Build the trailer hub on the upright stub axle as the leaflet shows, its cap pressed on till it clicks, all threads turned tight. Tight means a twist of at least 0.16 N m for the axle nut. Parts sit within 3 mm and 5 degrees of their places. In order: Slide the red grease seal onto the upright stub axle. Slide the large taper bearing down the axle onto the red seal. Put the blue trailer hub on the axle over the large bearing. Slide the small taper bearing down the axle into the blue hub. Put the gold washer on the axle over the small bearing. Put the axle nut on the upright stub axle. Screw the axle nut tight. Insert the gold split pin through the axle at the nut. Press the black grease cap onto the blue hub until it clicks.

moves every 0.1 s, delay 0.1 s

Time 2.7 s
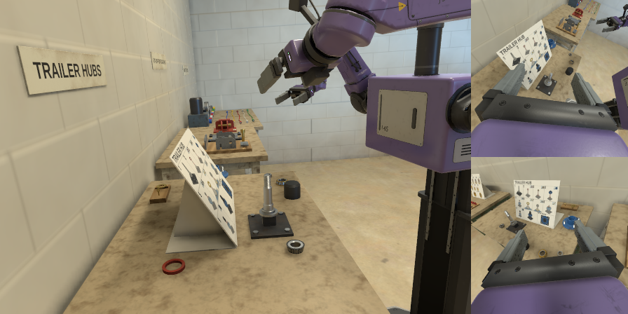C515 R549539592423531444441499581094e584472556 L522511423467544583592497539094e624483384

hold
B502500494
B507500480
R500500501 L499500501 B513500460
B519499444
B522499436
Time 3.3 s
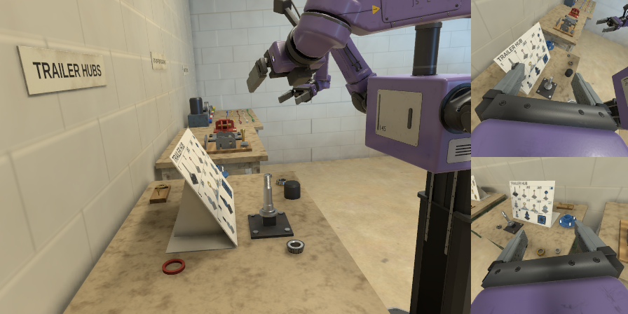C515 R555539600418530451449499586094e585472562 L512511434474544586595497530094e609483386

R499501502 L497501503 B522499436
B518499445
R503499499 B513499459
L504498498 B507500480
R502499498
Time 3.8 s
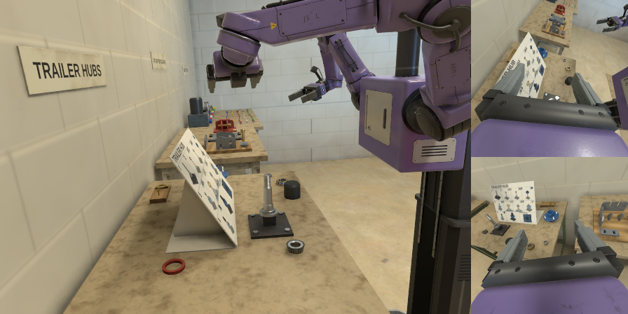C515 R565539614411531466464500593094e590472570 L495512458490545589599497513094e583483394

R500499498 L502499497
hold
L500500499
hold
hold
